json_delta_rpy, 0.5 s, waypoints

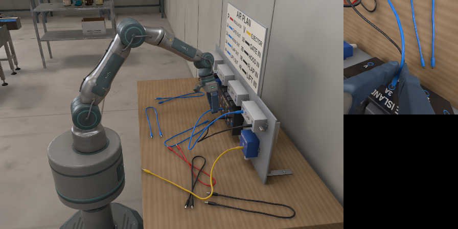R 628 109 911, 22 -30 -93, -17 92 -34, 7. Base. Camera 414 -1222 1663, 0 87 -50, 100 -1 -1

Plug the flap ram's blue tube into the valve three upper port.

{"arm": {"position": {"x": 4.4, "y": -0.4, "z": -3.0}, "grip": 0.00}}
